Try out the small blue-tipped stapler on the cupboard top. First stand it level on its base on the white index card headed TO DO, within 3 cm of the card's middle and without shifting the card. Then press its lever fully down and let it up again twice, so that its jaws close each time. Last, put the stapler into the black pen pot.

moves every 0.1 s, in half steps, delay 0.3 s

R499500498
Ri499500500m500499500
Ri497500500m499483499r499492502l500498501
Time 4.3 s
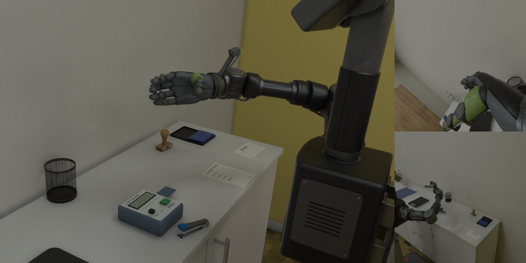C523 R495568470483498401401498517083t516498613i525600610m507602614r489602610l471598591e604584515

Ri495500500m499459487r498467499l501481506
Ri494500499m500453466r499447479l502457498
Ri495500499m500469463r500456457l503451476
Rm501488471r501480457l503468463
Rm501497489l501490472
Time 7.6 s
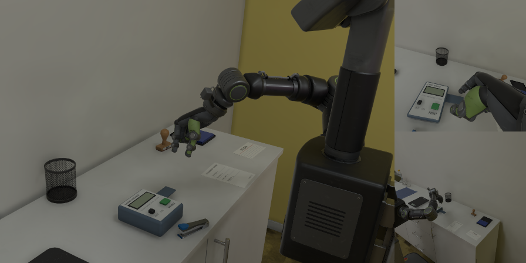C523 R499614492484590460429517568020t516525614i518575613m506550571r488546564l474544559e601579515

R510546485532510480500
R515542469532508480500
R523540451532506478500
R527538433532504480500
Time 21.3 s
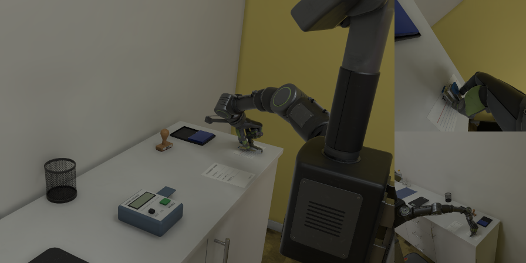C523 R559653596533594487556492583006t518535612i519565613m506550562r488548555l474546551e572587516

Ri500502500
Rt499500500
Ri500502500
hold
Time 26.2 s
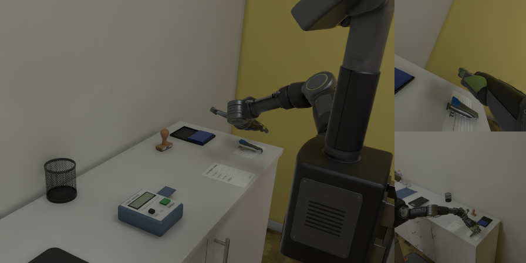C523 R552647599496595532562477575010t555586576i523610605m505614608r482615601l458606583e592577516

Rt491490496i500495499m500498494
Rt498497497m500500496r500499495l501500495
R499500498t499499498m500500497r500500496
R497502499t499499499i500498499m500500498
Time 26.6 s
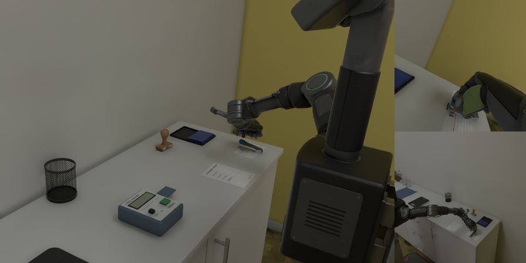C523 R552647599496595532562477575000t527550579i520560612m507550575r488546569l472544563e592577516

R495502498i500498499
R495502498t499500499i500497499
R496502497i501496499
R499500498
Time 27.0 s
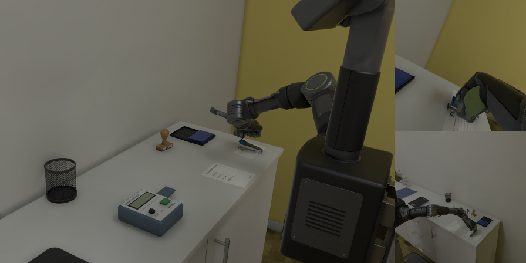C523 R552647599496595532562477575000t524547577i520556611m506550571r488546564l473544558e591577516

Ri500499500
hold
hold
R501502497
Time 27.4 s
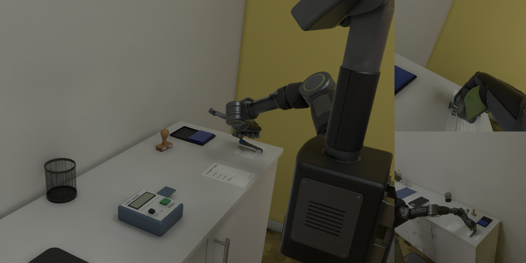C523 R551648599496595532562477575000t523546576i521553610m506550571r488546564l473544558e590577516

R501506497
R501512497
R499518498
R499522498
R501524497
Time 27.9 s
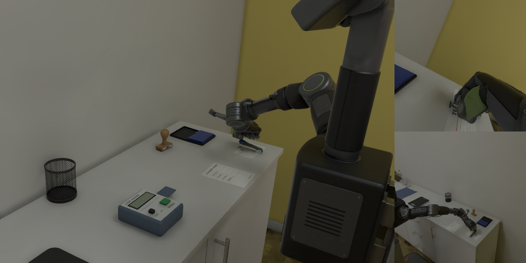C523 R551649599496595532562477575000t523546576i521553610m506550571r488546564l473544558e590578516

R501526497
R502534499499500498500
R502534499
R504534498
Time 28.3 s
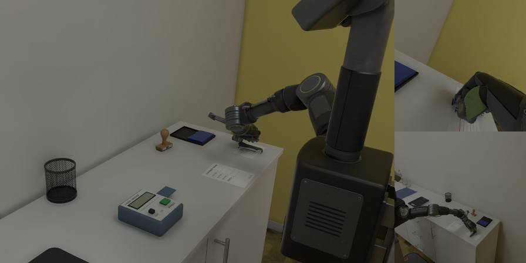C523 R551652599496594533562476575000t523546576i521553610m506550571r488546564l473544558e588579517

R504534500
hold
hold
R504528500
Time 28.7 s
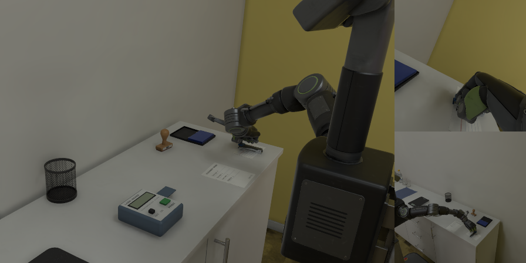C523 R551653598497594535561474575000t523546576i521554610m506550571r488546564l473544558e587579517

R504518500i500498499
R504502500
R504486500
R502478499
R501476497e513498500
R500486496
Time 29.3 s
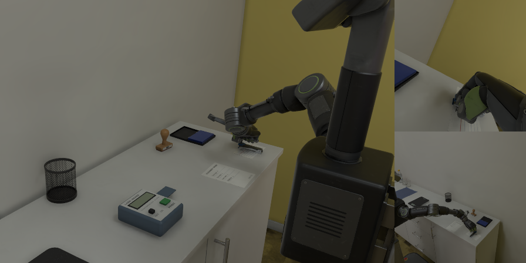C523 R551652599497594534561475575000t523546575i521553610m506550571r488546564l473544558e587579517

R501502497i500501500
R499516498
R499526498
R499530498i500502501
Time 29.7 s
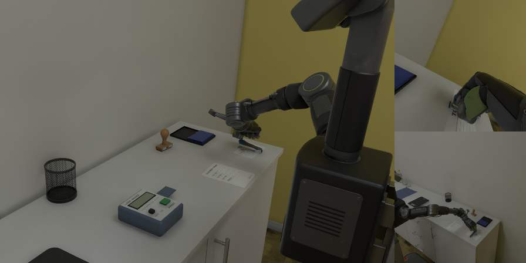C523 R551649599497594533562476575000t523546575i521552609m506550571r488546564l473544558e590578516

R501530497
R501534497
R503536501
R504534500i500499500
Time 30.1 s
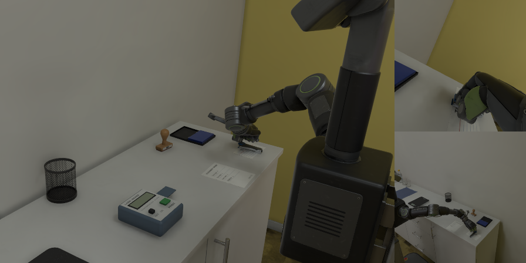C523 R551652599497594534562475575000t523546575i521552610m506550571r488546564l473544558e588579517

hold
hold
R505528502i500498499
R505522502i500497499
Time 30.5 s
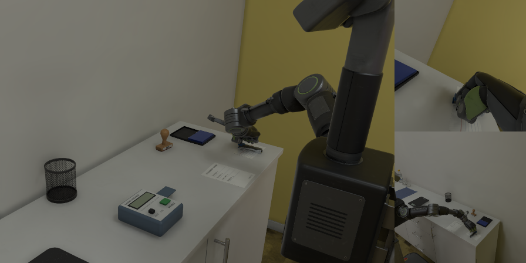C523 R551653598497594535561474575000t523546576i521554610m506550571r488546564l473544558e587580517

R504508500
R504494498i500498499
R504482498i500498499
R501474497i500497499
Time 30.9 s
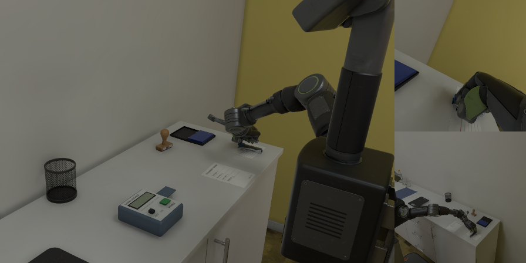C523 R551652599497594535561475575000t523546576i521554610m506550571r488546564l473544558e587579517

R501472497
R501478497i500498499
R501488497i500501500
Ri500501500
